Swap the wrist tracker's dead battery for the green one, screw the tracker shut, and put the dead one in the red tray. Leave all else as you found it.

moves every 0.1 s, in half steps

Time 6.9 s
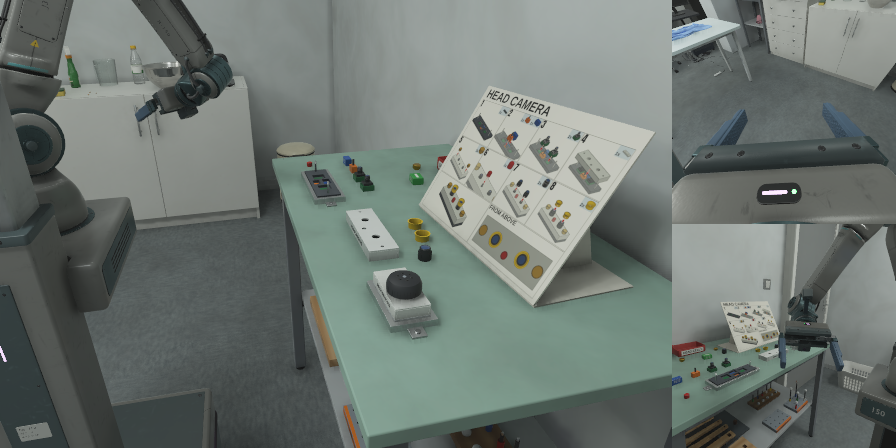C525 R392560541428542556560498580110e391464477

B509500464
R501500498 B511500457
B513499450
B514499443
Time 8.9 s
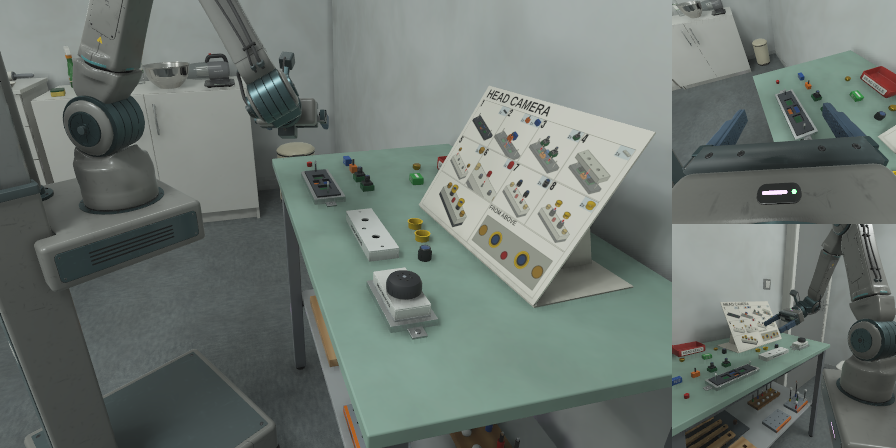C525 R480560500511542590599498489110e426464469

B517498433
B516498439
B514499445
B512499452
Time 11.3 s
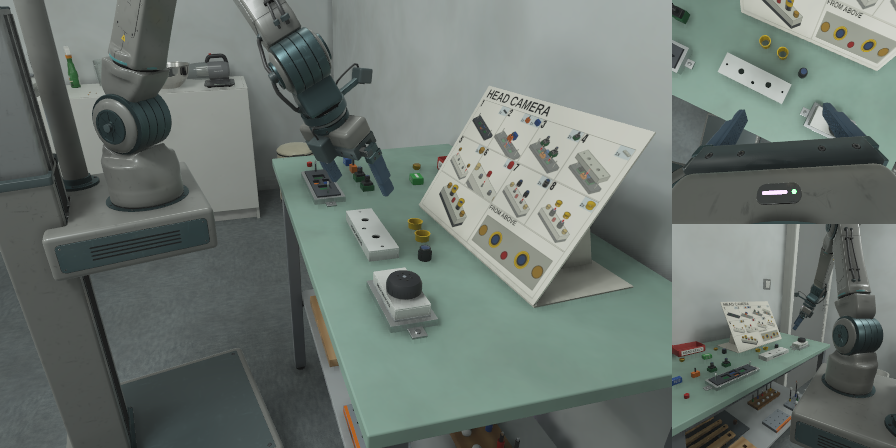C525 R510570438538588528569494428110e435464466

R542524392452536530500
R542522392453534529494
R539526398460530530500
R533530409472526528483
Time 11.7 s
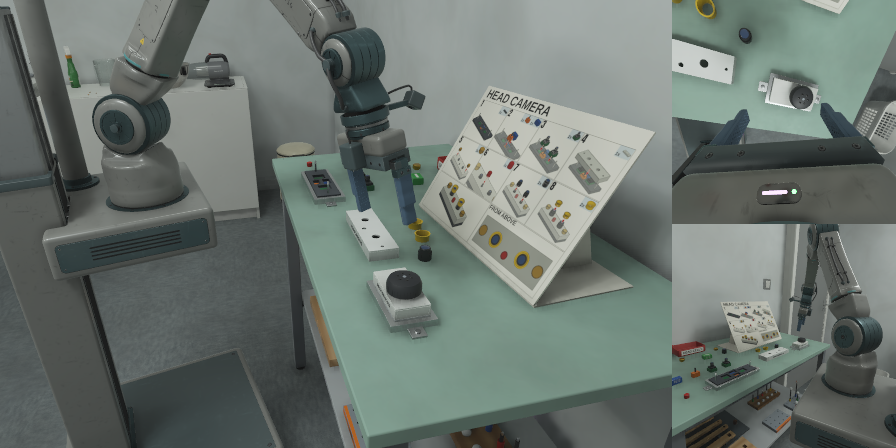C525 R519575417522597493553482417104e450472471

R527540429494518529500
R521548450514510527491
R512542466522506521500
R507530482518502512500
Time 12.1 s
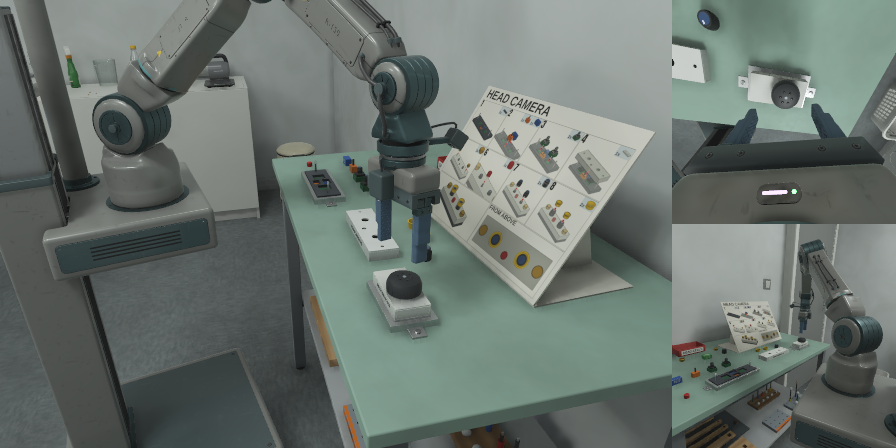C525 R524584405501600497547497412078e467486464

R501514496511500506500
hold
R500500500
hold
hold
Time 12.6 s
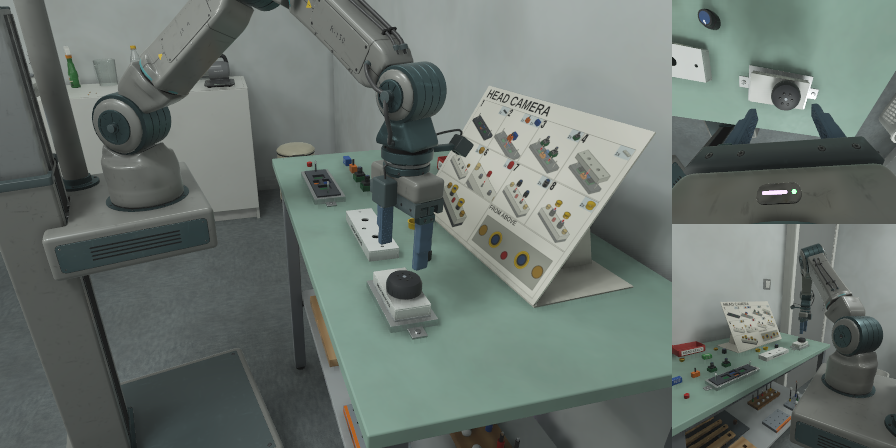C525 R524585405500600500547500412078e469489461

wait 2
R503510500500500500496
R504524498500500500489
R506540499
R506548499
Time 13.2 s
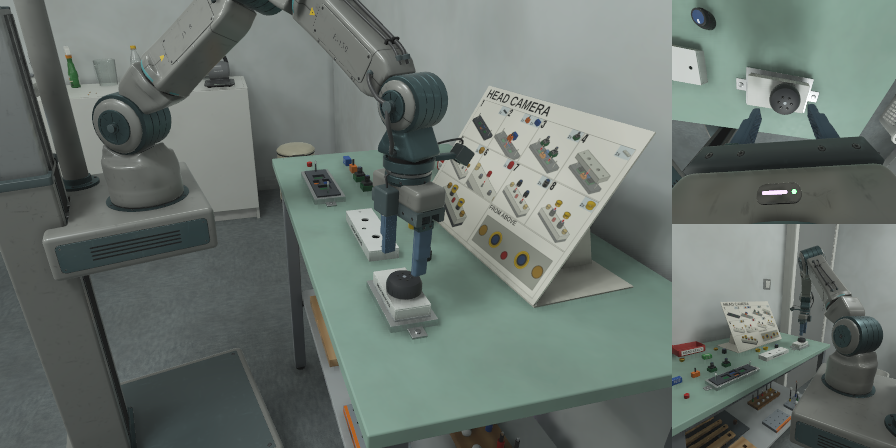C525 R525589404500600500547500412067e470491461

R504550501
R503546500
R500534500
R498520499
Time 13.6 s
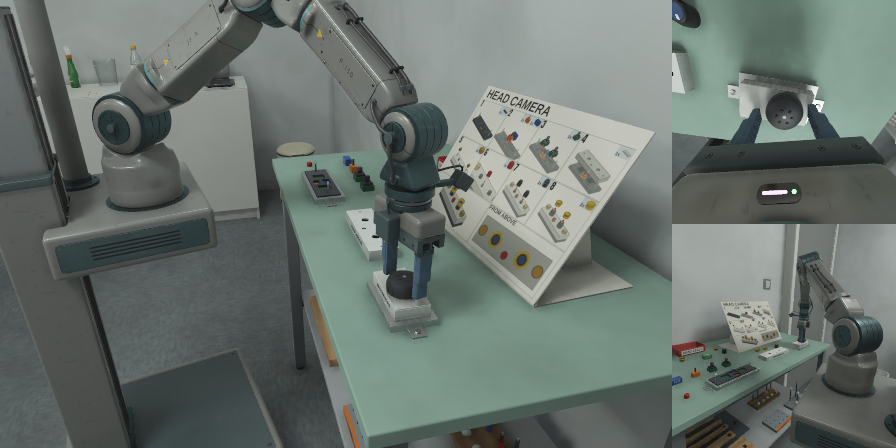C525 R525599404499600500547500412067e473495459

R498508499
hold
R500500500
R500500500501500498460
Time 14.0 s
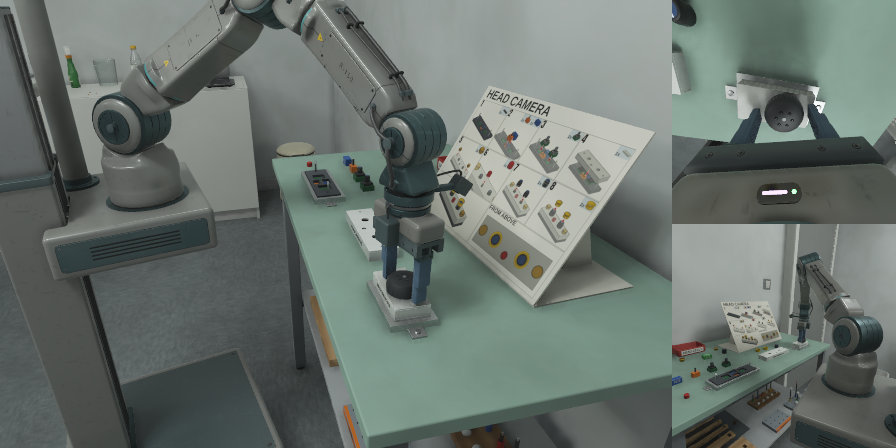C525 R525600404500600500547500412067e473496459

R500500500501500498460
R500500500500500500460
R500500500500500500490
R500500500500500500490
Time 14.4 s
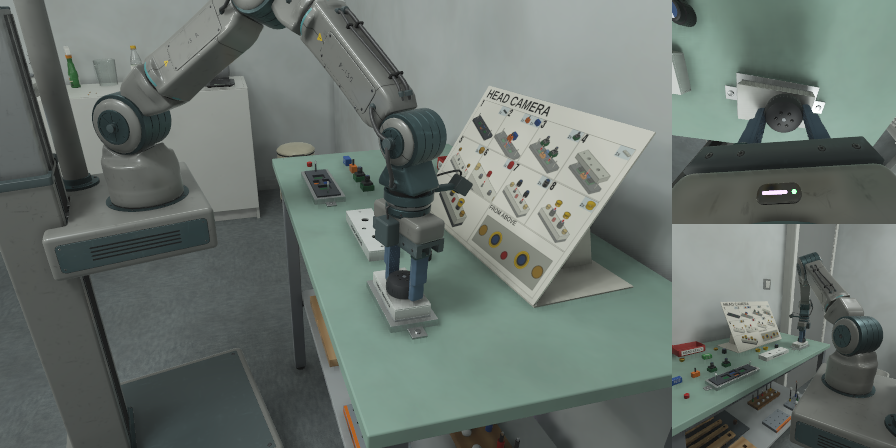C525 R525600404500600500547500412052e473496459

R500500500500500500490
hold
hold
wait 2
R500500500500454500500
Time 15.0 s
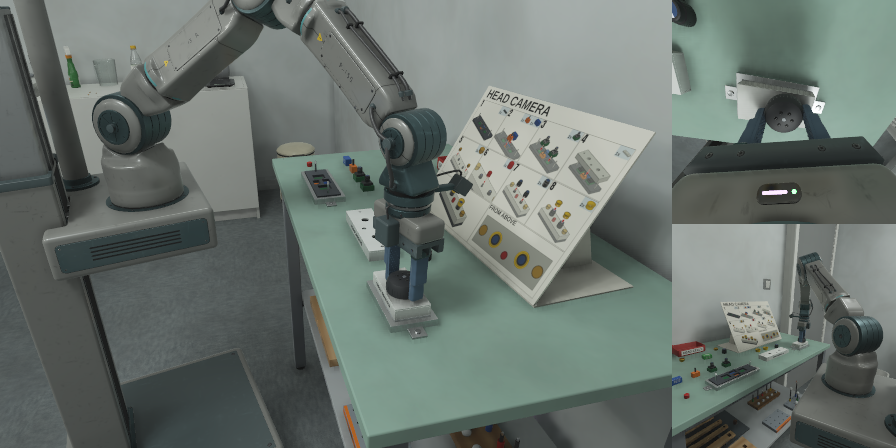C525 R525600404500600500549500413052e473496459

R500500500500406500500
R500500500501380498500
R500500500501380498500
R499500502502380501500
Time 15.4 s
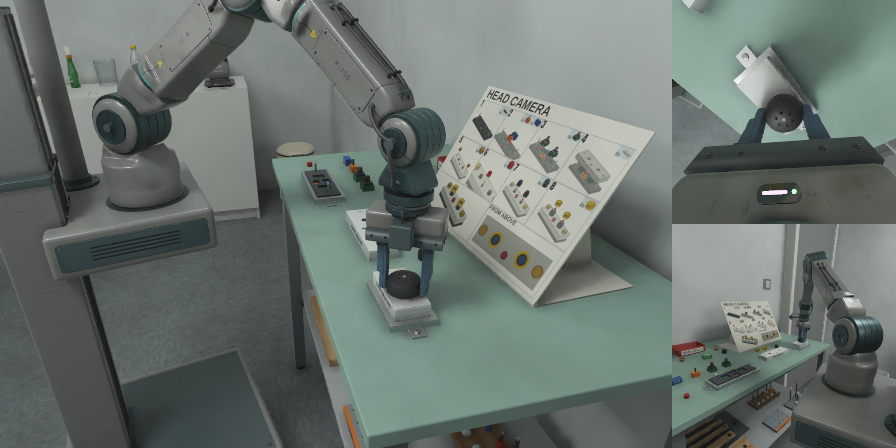C525 R525600404500600500597500476052e470494454

R499500502502380501500
R499500502502380501500
R499500502503380500500
R499500502503380503500e477498458
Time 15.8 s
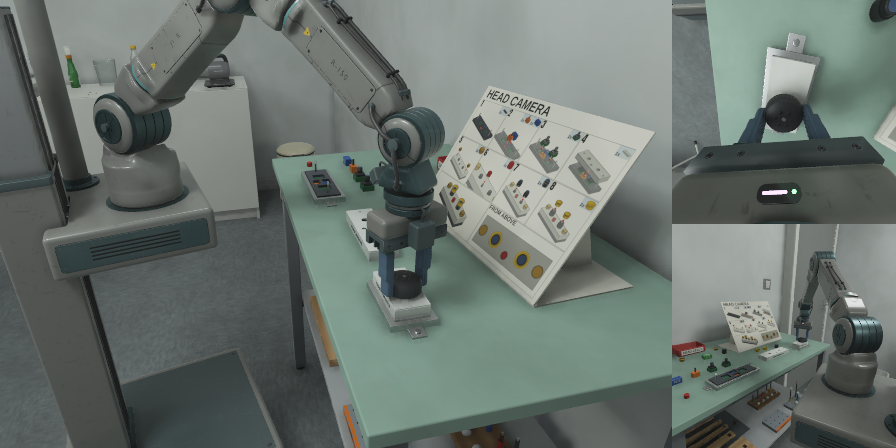C525 R525600404501600499582500557052e466492447

R499500502503380503500
R499502502503380503500
R499502502502380501500
R499502502502380501500
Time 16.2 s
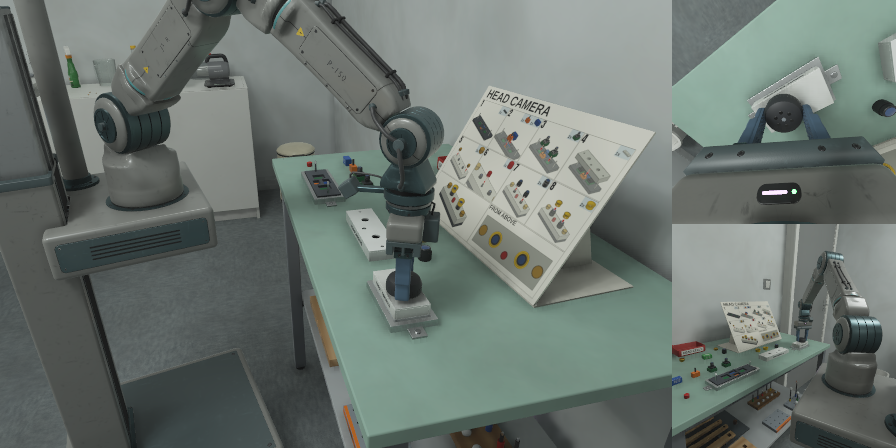C525 R525599404500600499512501599052e461492440

R499502502502380501500
R500502500502380501500
R500502500502380501500
R500502500502380501500
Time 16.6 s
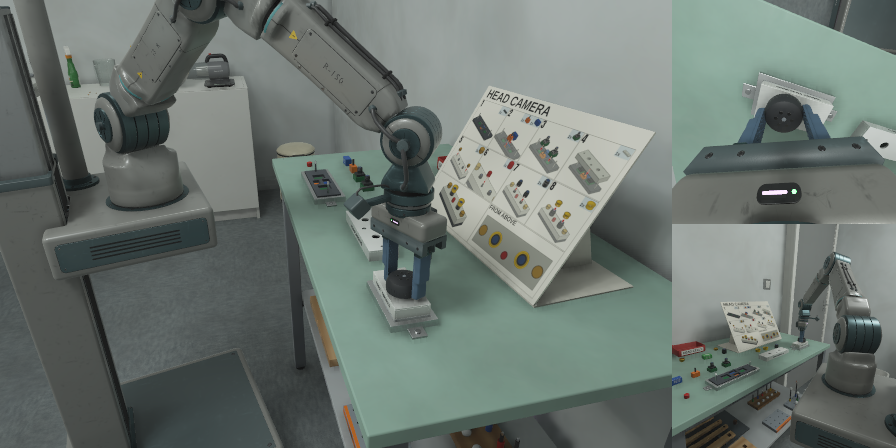C525 R525599404500600500433500575052e457493433

R500502500502380501500
R500502500500380500500
R500502500500380500500
R500502500500380500500
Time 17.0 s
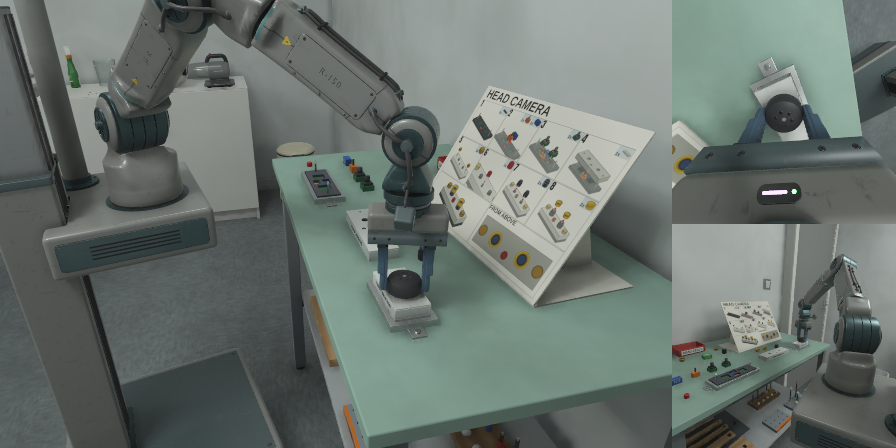C525 R525599404500600500400500500052e453495427

R500502500500380500500e481520464
R502502501500380500500
R502502501500388500500
R502502501500426500500
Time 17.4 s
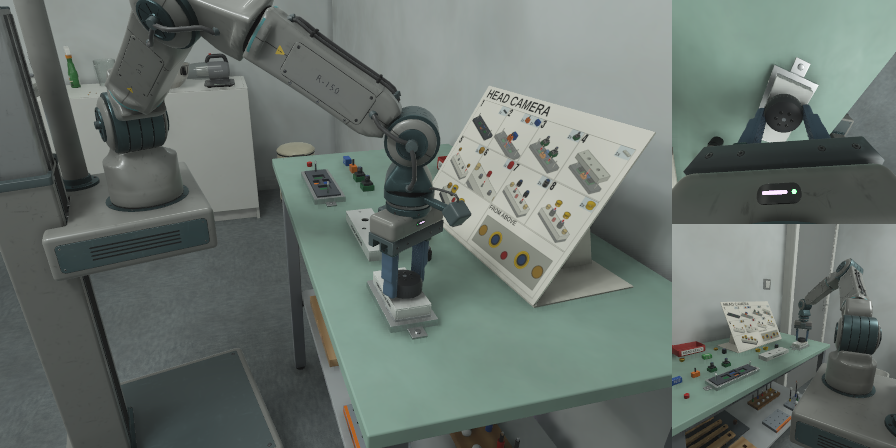C525 R525599404500600500430500428052e449499420

hold
hold
hold
R502502501497526500515
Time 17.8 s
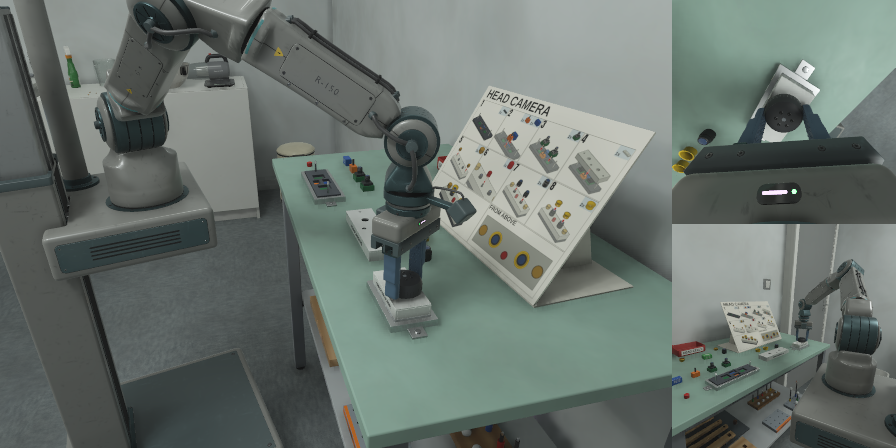C525 R525599404500600501434500425052e449499419

R502502501497554500500
R502502501498584499500
R498500499500604500500
R498498499500616500500
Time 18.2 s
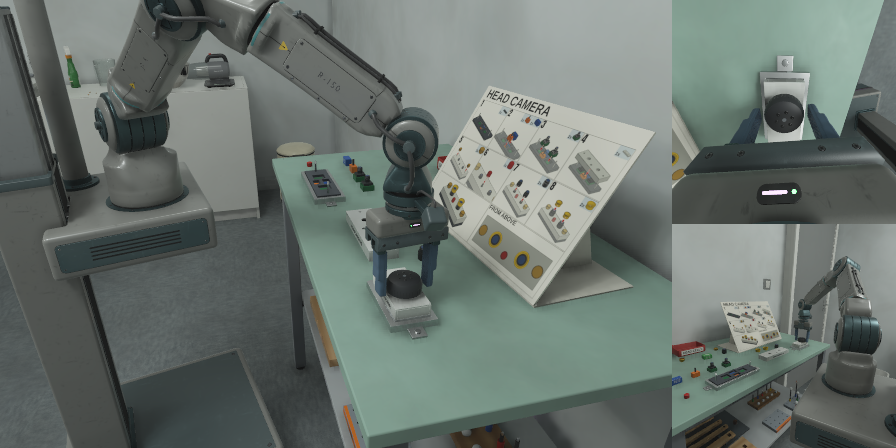C525 R525600404500600500405500467067e451497423

R500498500499618502500
R500500500499618502500e518490528
R500500500500618500500
R500500497498618499500
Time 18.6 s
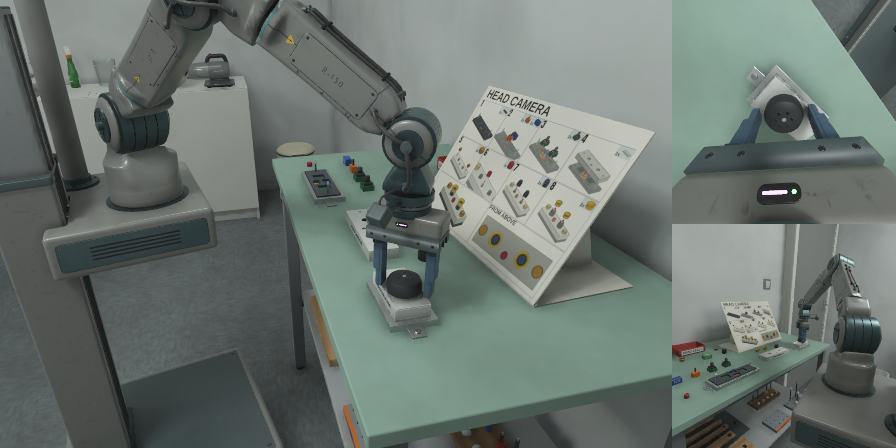C525 R525600404500600500418500557067e455494429

R500498500497618500500
R500500503499616502500
R500500500500616500500
R498498499500618500500
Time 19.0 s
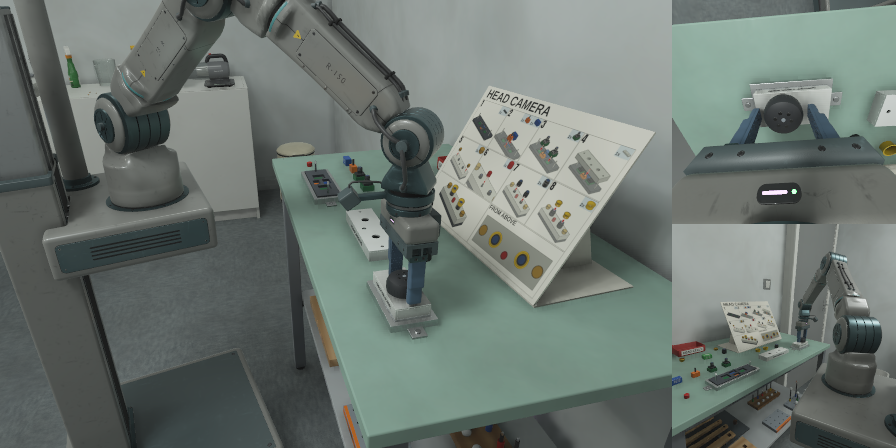C525 R525600404500600500486500599067e459493436

R500498500500618500500
R500500500500616500500
R498500499499616502500
R498500499499618502500
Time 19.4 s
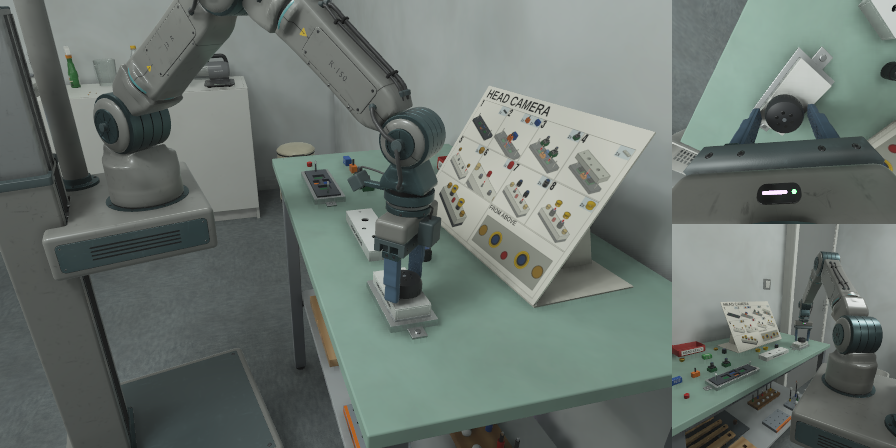C525 R525600404500600500555500584067e463492443

R500500500497618500500
R500500500498618499500e515502525
R500500500498616499500
R498500499500616500500
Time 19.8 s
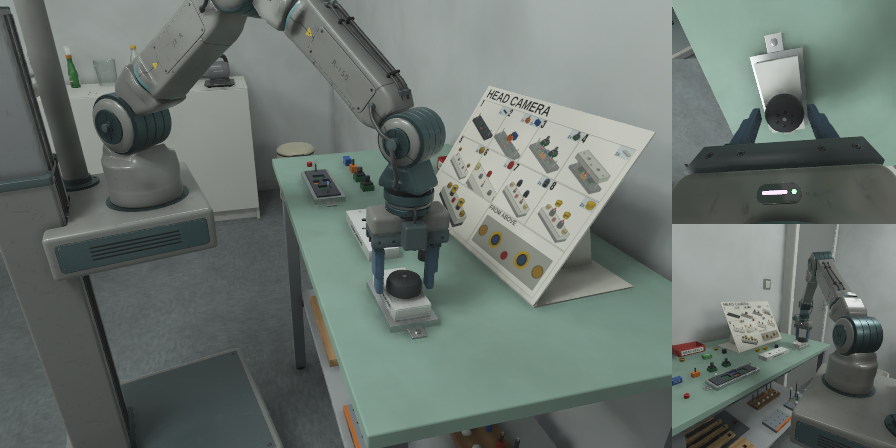C525 R525600404500600500600500506067e467493449

R499500502500616500500
R500498500500618500500
R500498500499618502500
R500500500499618502500
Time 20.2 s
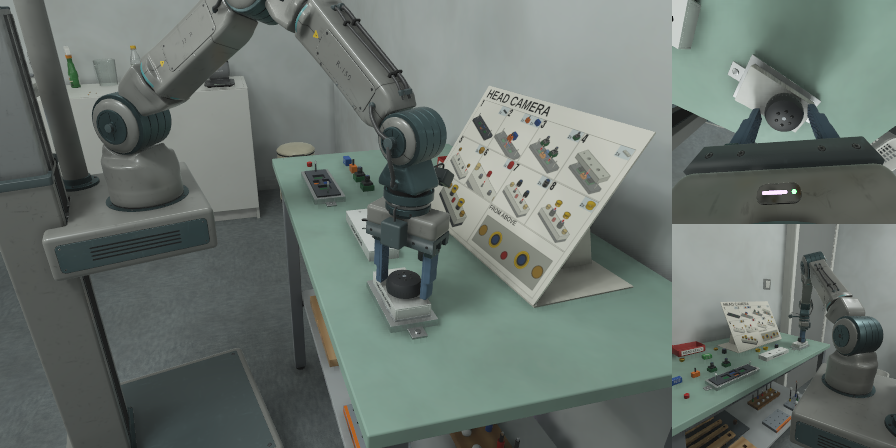C525 R525599404500600501572501430067e471494456

R502500501498610499500
R500500500498572499500
hold
hold
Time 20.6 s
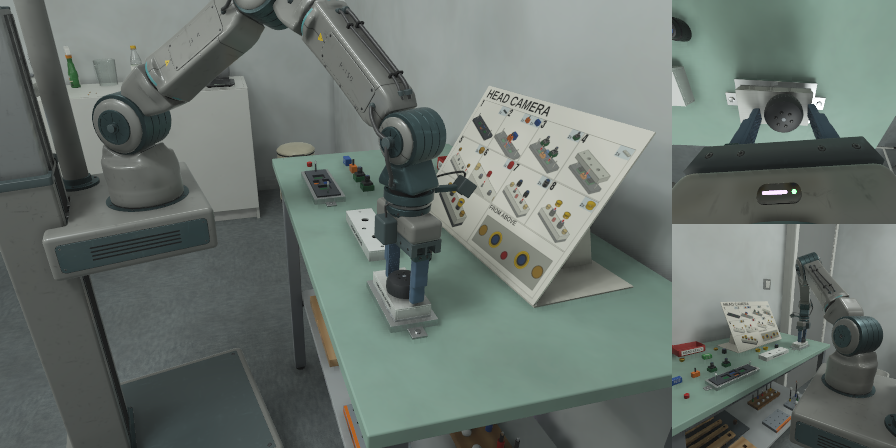C525 R525600404500600500537500407067e474496460

hold
R500498500500474500460
R500500500500446500460
R500500500500416500460
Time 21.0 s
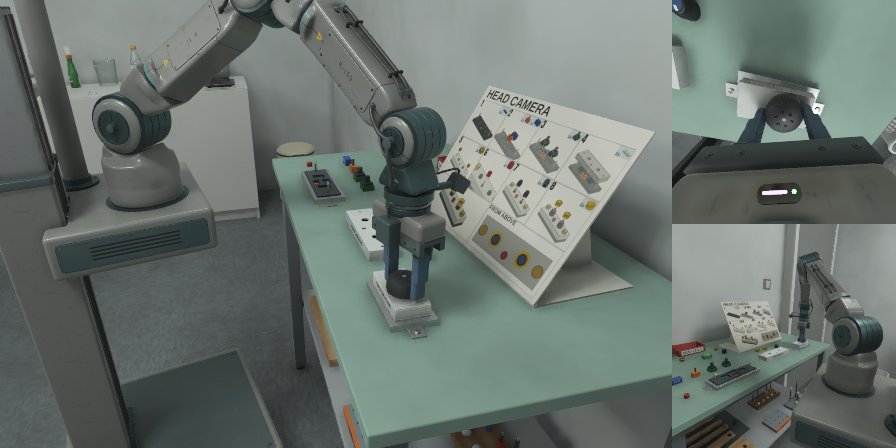C525 R525599404500600500552500415053e473495459

R500500500502396501490
R500500500502384501490
R499500502503382500490
R499500502503382500500
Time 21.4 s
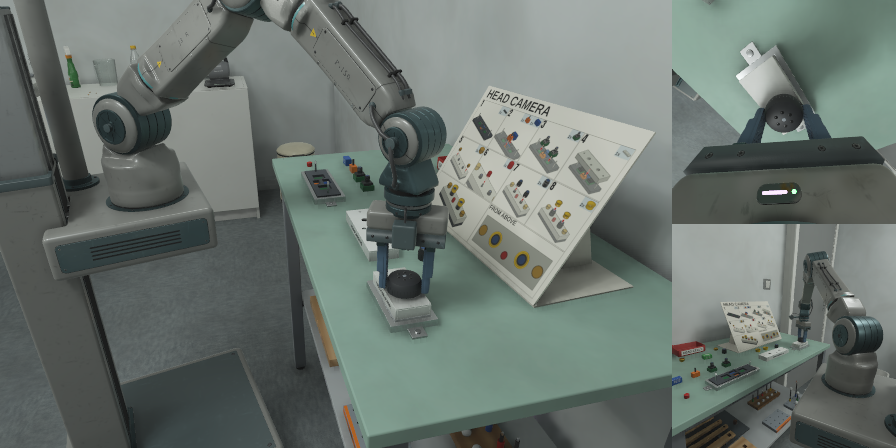C525 R525599404500600500599500485053e469493453

R499500502502382501500
R499500502502382501500e476494463
R499500502502384501500
R499500502502384501500
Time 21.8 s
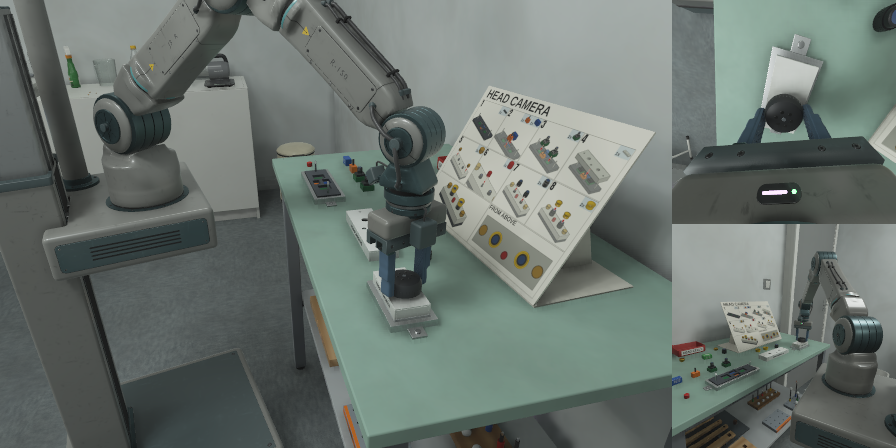C525 R525599404500600500578500563053e465492446

R499500502502382501500
R499500502502382501500
R499502502502382501500
R499502502502384501500
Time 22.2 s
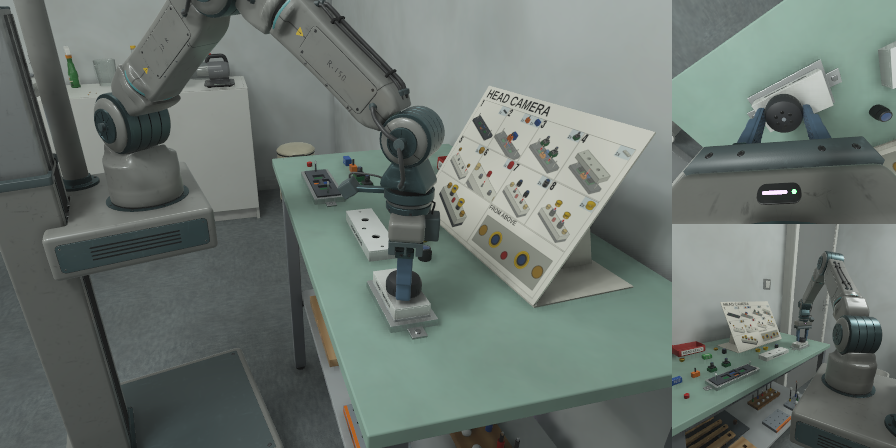C525 R525599404500600500506500600053e461492440

R499502502502382501500
R499502502502382501500
R499502502502382501500
R499502502502384501500
